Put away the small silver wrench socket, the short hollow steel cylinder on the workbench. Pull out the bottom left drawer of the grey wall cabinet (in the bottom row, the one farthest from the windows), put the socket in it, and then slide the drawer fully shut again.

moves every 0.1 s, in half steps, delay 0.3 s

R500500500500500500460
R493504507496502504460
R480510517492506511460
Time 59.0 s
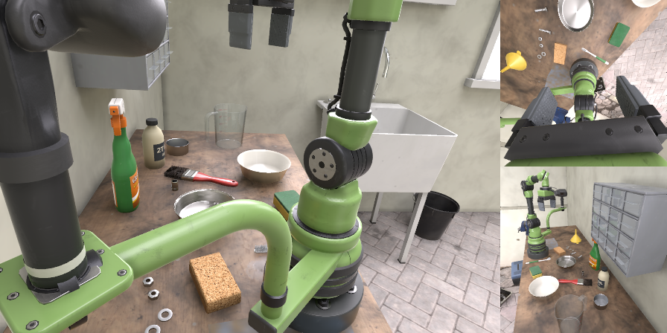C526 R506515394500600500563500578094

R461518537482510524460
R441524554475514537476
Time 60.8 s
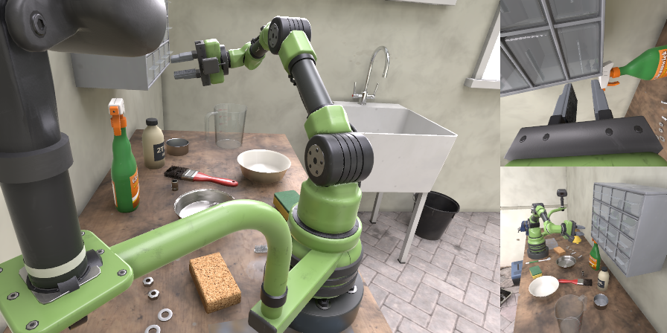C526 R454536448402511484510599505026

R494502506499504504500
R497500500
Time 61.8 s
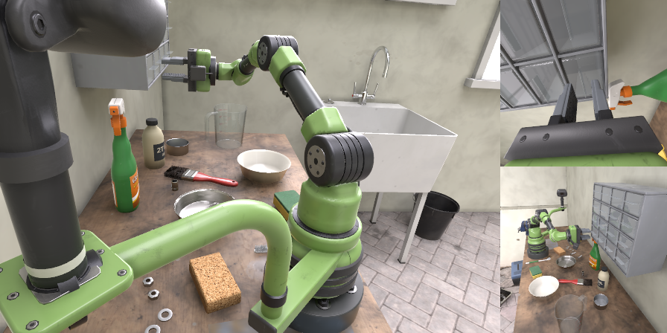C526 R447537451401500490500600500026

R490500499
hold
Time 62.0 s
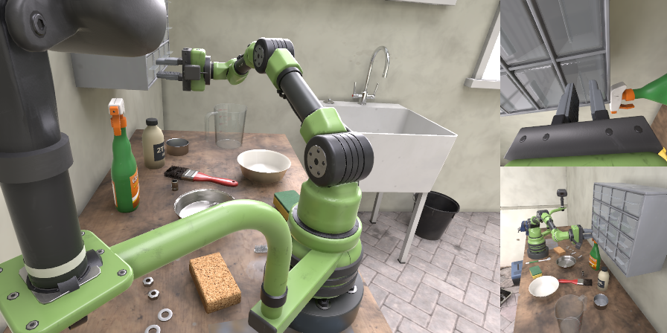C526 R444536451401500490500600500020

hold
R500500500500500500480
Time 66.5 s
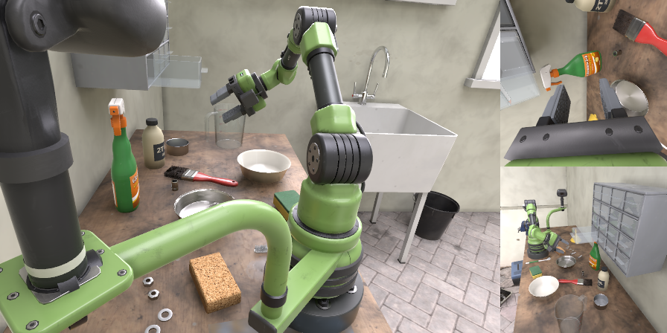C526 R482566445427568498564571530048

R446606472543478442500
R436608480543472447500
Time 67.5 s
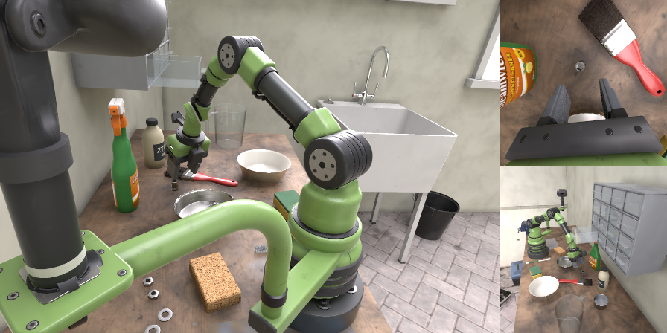C526 R460602439478595522573501568048

hold
R493512507
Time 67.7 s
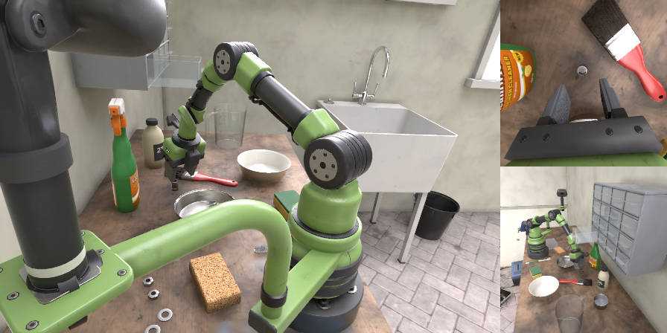C526 R459603439479595522572500569048

R486526514
R480538520
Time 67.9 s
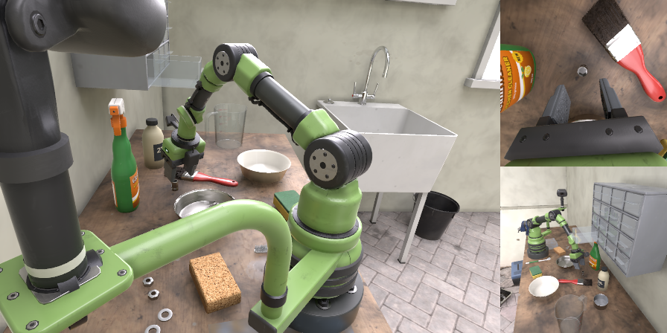C526 R459603439479595522572500569048

R479542521
R480538520
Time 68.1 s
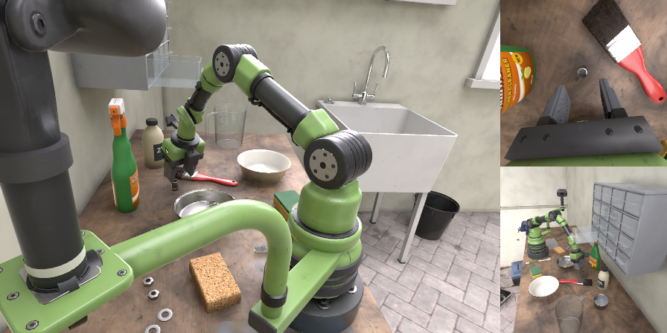C526 R458605440479595522572500569048

R483532517501500501488
R489520511
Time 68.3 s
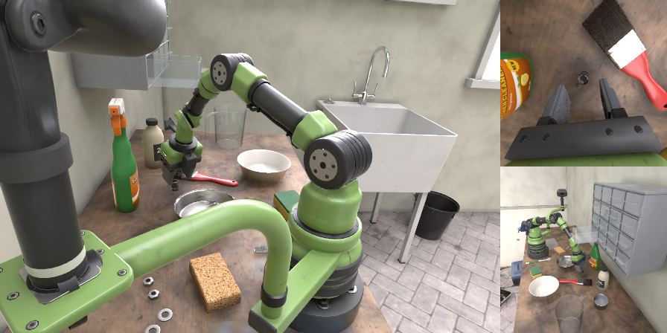C526 R457608442479595522572500569048

R493512507
hold
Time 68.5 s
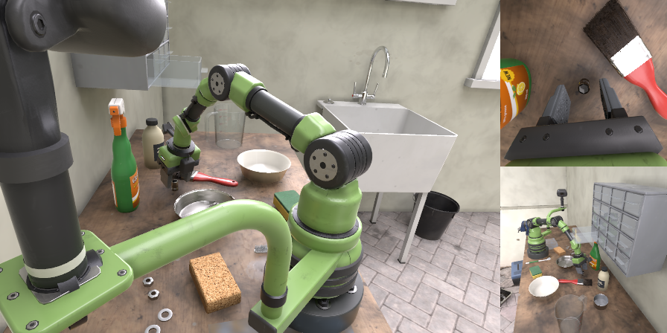C526 R455611443479595522572500569038

hold
hold
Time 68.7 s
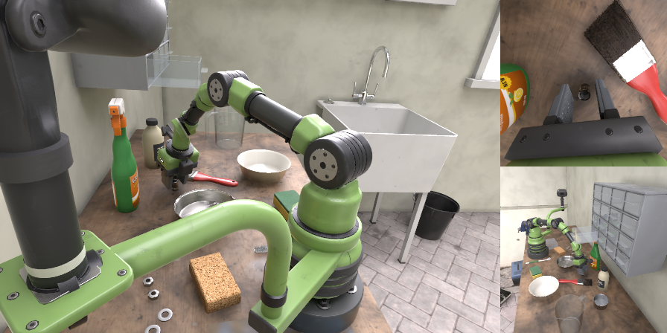C526 R454612444479595523572500569036

R500500500500500500464
hold
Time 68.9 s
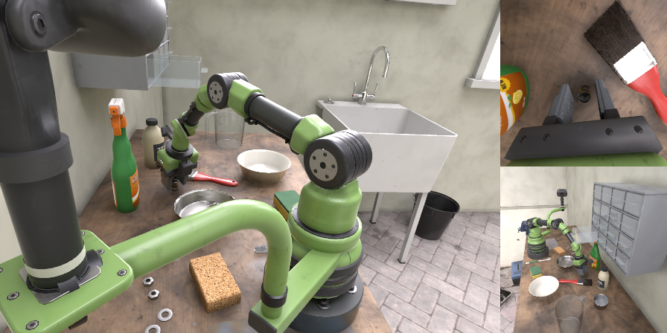C526 R454613444479595523572500569036

hold
hold
hold
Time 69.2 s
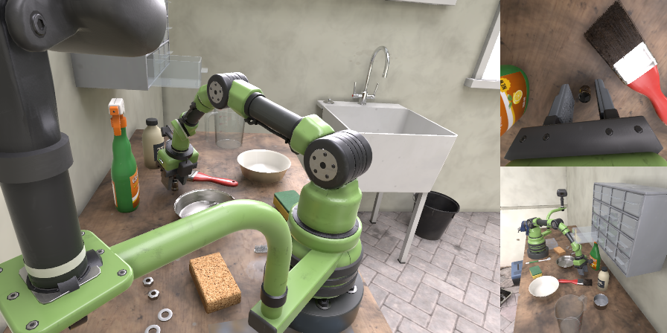C526 R454613444479595523572500569016

hold
R500482500
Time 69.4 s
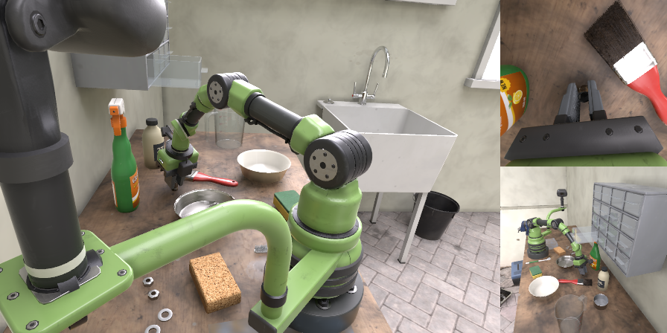C526 R454613444479595523572500569016

R501462499
R507434487504500501500
R515416473510502504500
R519396460511504506500
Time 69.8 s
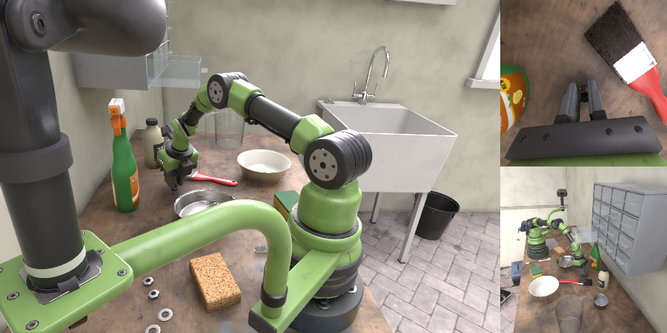C526 R454611444479595523572500569016

R521382453511506508500
R518370450509508508500
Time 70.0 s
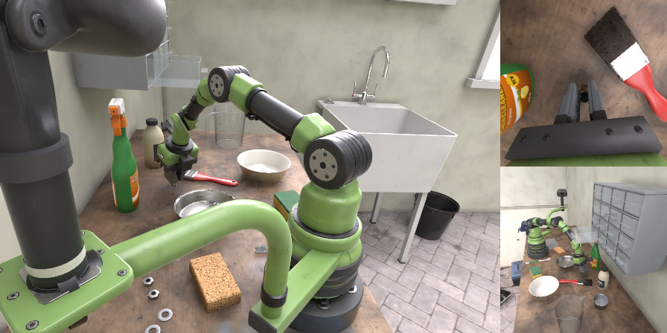C526 R455605443478595524572499569016

R514364452507512510500
R512364459504514510500
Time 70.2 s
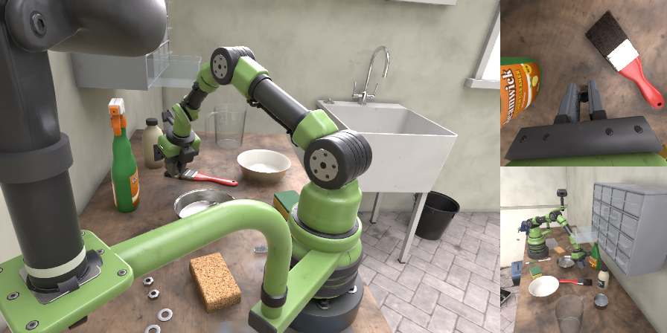C526 R457596440477593528573498568016

R511364466504516510500
R510362473506516511500
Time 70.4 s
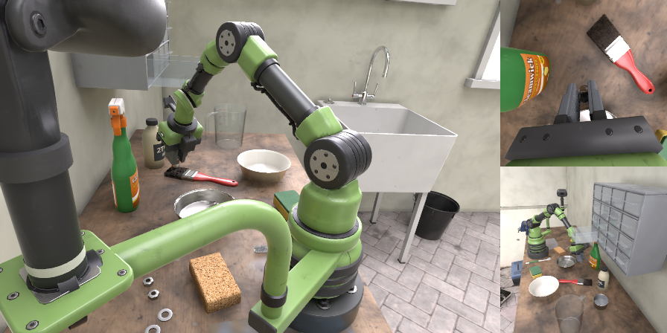C526 R458585436475591531575498566016

R508356480504518513500
R508354489506520514500
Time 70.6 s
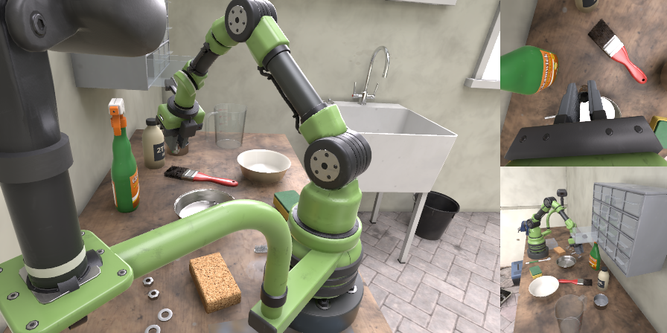C526 R459570431473590534578500562016

R507352499506522517500
R507356510509522517500
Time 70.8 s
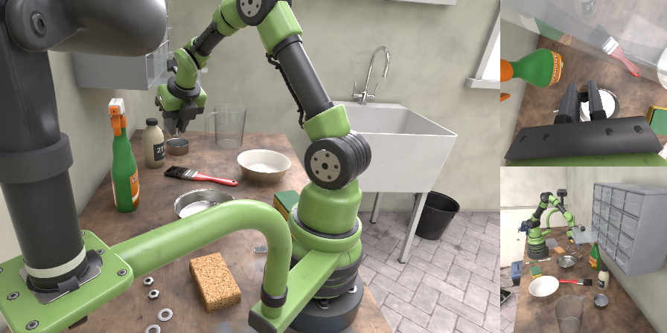C526 R460561430472589537581501559016

R506362523510522518500
R506374542513522518500
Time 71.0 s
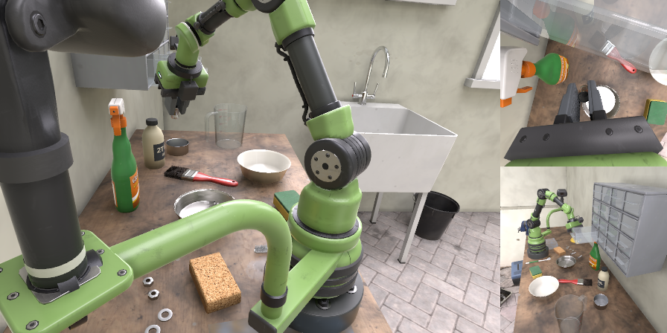C526 R461549429470587540584504554016

R505390561514524517500
R504424576513524513500
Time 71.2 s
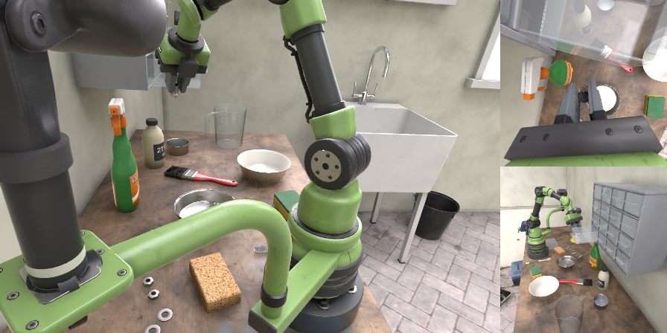C526 R461536430469584544587507549016

R502462583509522506500
R499508578501516499500
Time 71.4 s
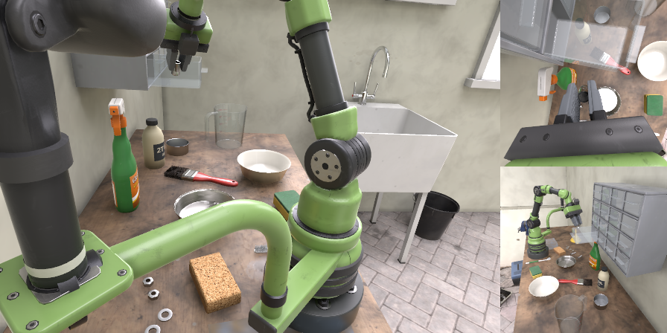C526 R462526433467581549590510543016

R495544565494510494500
R494564550489506489500
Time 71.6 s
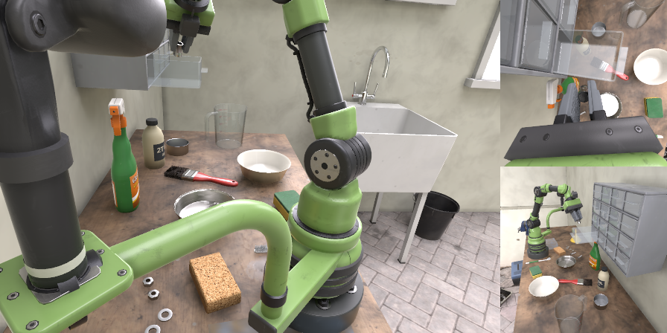C526 R462519440468578554592512537016

R495572537487504487500
R495570528486502486500
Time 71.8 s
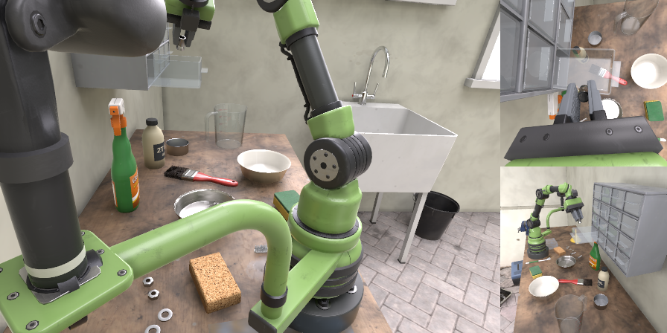C526 R462520446471579555594511533016

R496564524487500487500
R496552518489500492500
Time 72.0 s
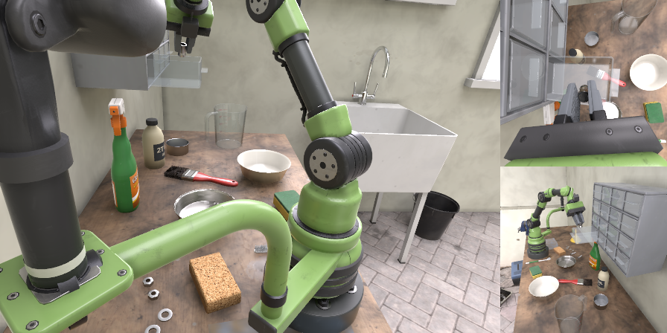C526 R462526451475581552595509531016

R497540514493500493500
R499524507496500496500
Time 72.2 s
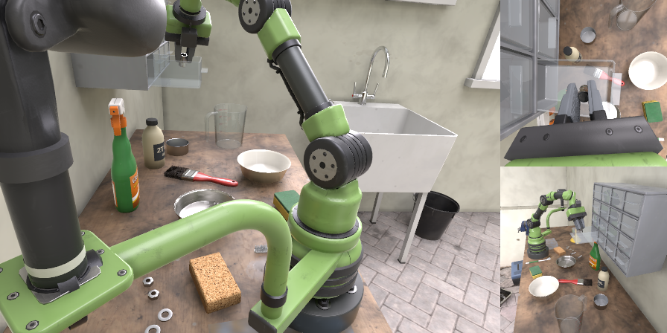C526 R461532453478584549595507530016

hold
hold
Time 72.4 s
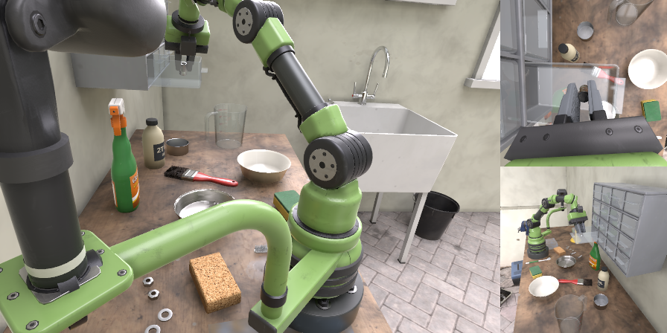C526 R461537454481587546595505530016

hold
R500500500500500500510
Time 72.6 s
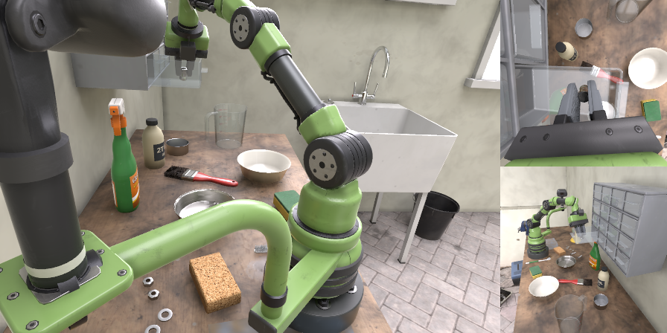C526 R461539455482587545595504530016

R500500500500500500509
hold
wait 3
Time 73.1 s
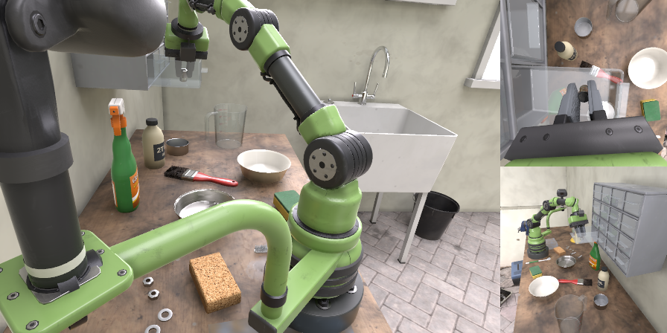C526 R461539455482587545595504530016

R500496500
R501484496503500503500
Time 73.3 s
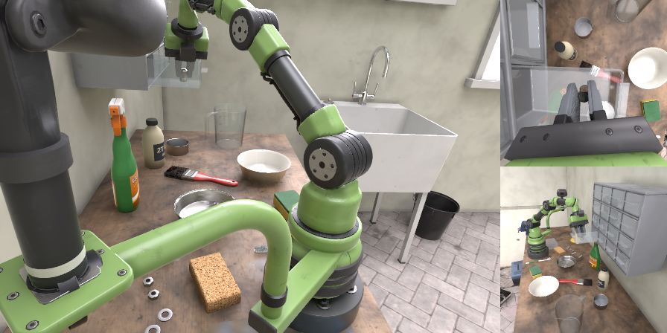C526 R461539455482587545595504530025

R501470490506500506500
R503454483509500508500
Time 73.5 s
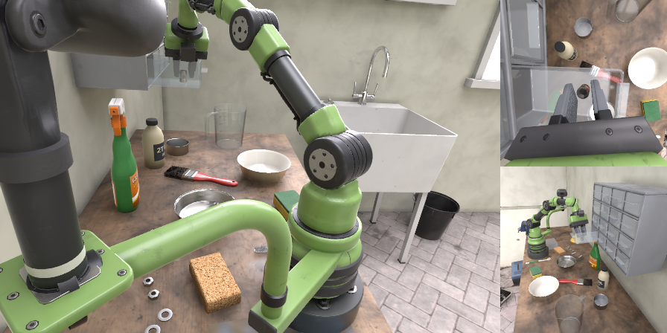C526 R461539455482587545595504530025

R504444479511500511500
R505438477513498513500
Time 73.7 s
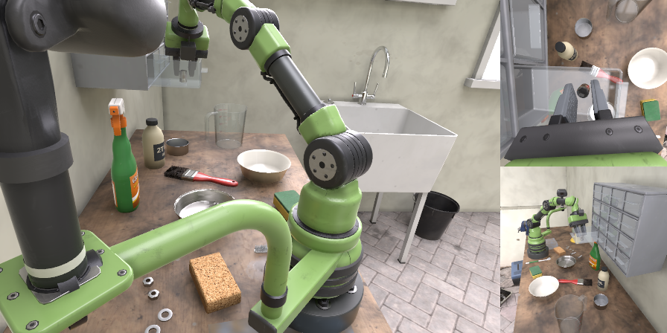C526 R461537455481587546595505530025

R510436479511496514475
R525444486499488518500
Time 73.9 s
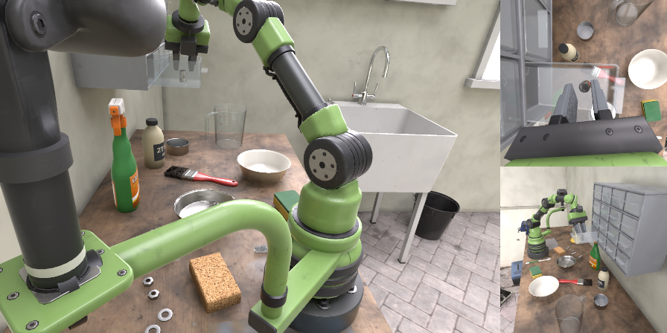C526 R461532453478584549595507530025

R544456495485480524500
R559476505472470531500
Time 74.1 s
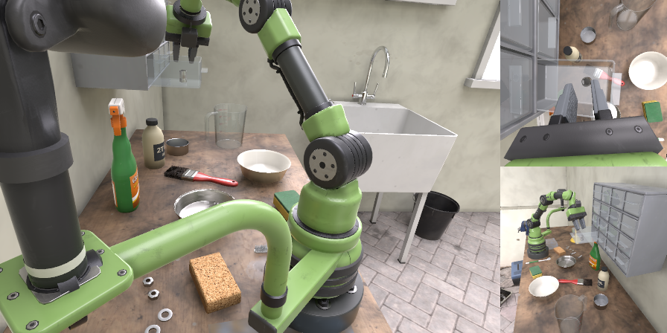C526 R462527451474582552594510531014

R567496509466462537500
R565516513465458541500
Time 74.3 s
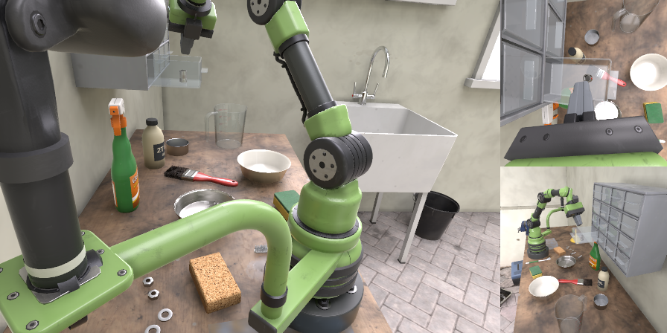C526 R465522450467581548592517536000

R561530515468458547500
R553544518472458551500
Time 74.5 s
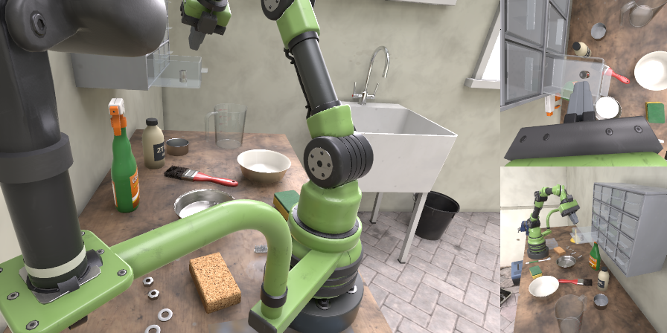C526 R471522451454581536585530543000

R545552516475462554500
R531556514479466555500
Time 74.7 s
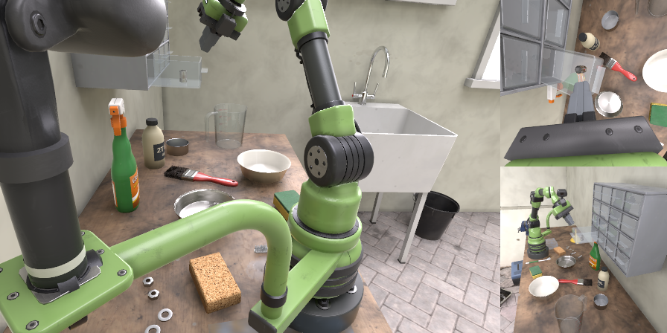C526 R476524452440577521575545549000

R516554510484472551500
R492540506489482537500
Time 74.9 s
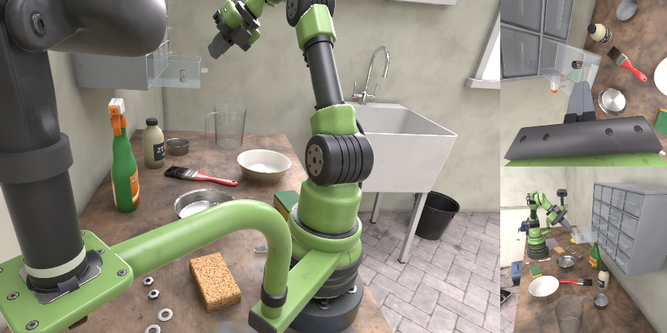C526 R481530454424565504556563553000

R472524500495490520500
R456512496497496509500
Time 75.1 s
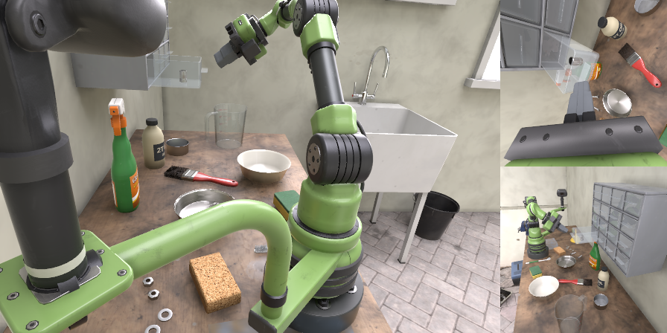C526 R482534455415552494542573554000

R446504495500498503500
R436502494
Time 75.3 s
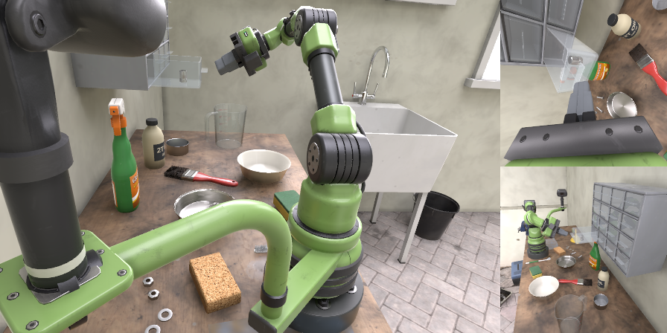C526 R480536455413548492537576554000

R428500494
R421500492
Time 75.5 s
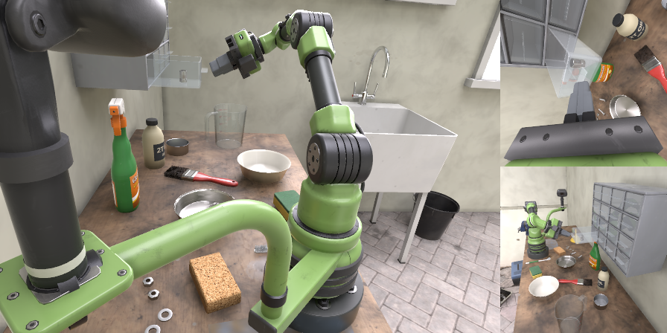C526 R475536454412547491535577554000

R416500491
R418500490
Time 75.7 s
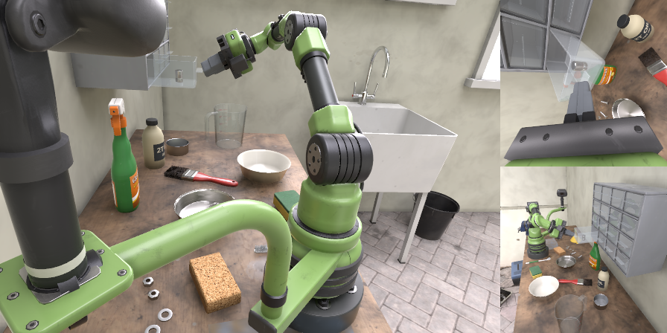C526 R470536454412547491535576554000

R422500491
R432500492
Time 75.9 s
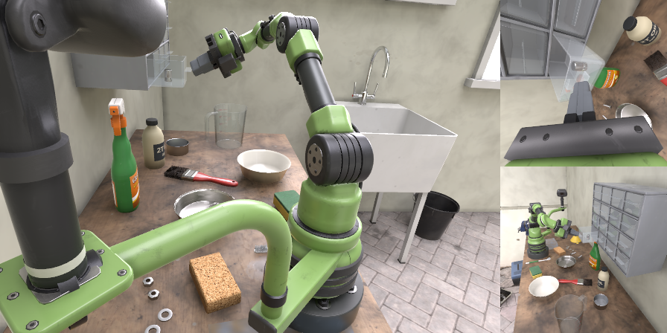C526 R463536453412547491535576554000

R445500494
R458500495
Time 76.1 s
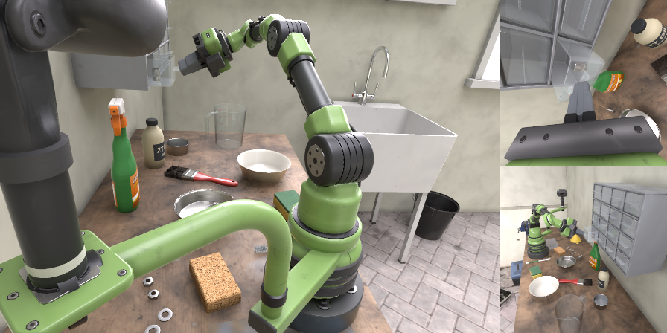C526 R456536452412547491535576554000

R467500496
R476500499
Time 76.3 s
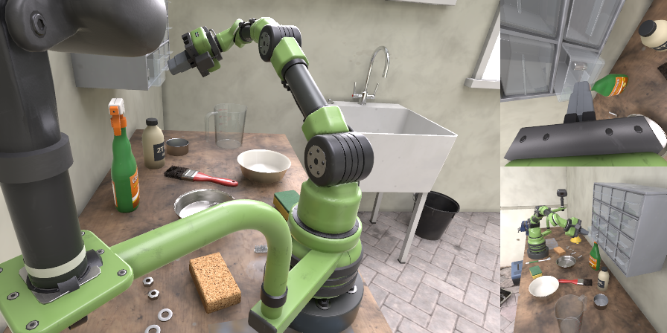C526 R451536452412547491535576554000

R483500500
R492500500
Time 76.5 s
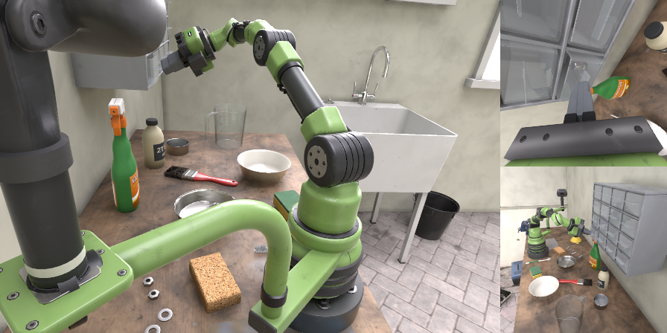C526 R447536451412547491535577554000

R496500499
hold
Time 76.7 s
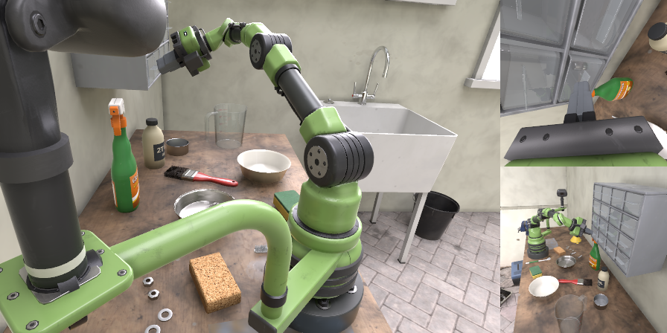C526 R446536451412547491535576554000

hold
hold
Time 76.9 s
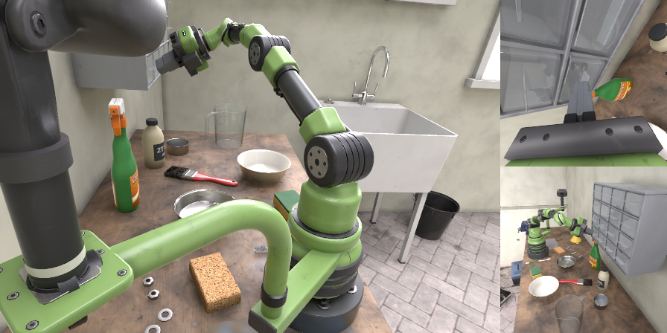C526 R446536451412547491536576554000

R511498500
R528494502500500500540
R552488506500500500540
R571486508500500500540
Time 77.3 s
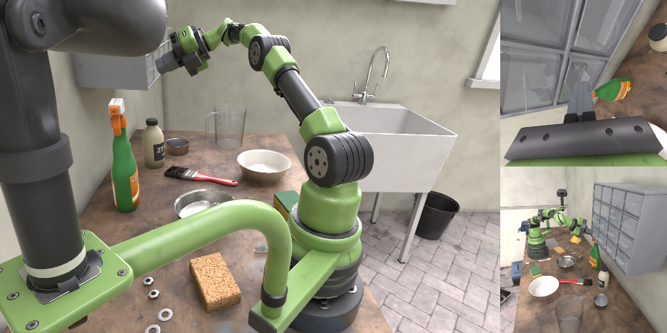C526 R446536451412547491535576554000

R582484508500500500540
R585484507500500500540
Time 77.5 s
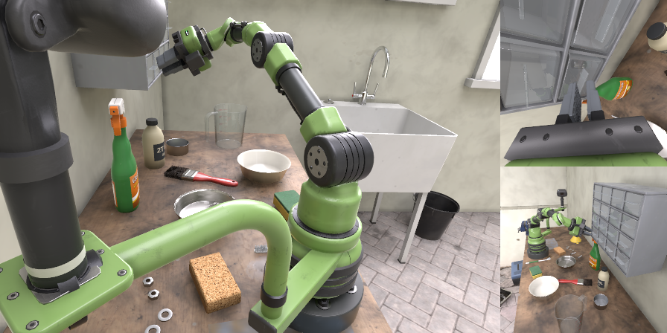C526 R451535452412547491535577554045

R572486506500500500520
R557488505
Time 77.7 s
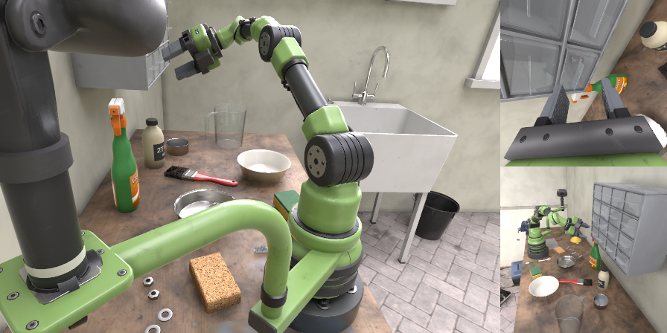C526 R457534452412547491535577554074

R533492504
R516496501
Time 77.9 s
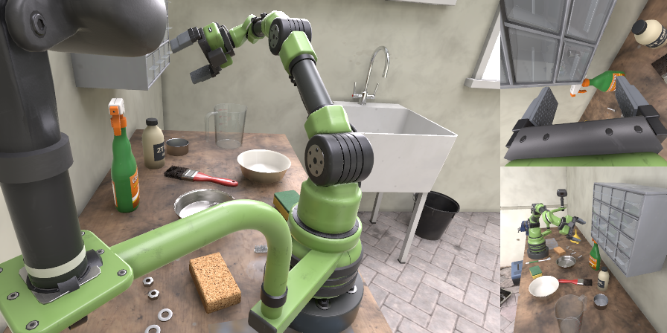C526 R464533453412547491535577554094

hold
hold
